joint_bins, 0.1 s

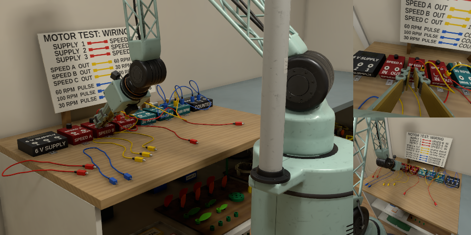R joints -20 40 145 19 -57 2, 726 155 64, 79 0 -61, -1 -100 0, 12. Torso joints 47. Camera -522 988 489, 69 -67 -27, -70 -71 -2

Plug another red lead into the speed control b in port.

128 128 128 128 128 128 0 128
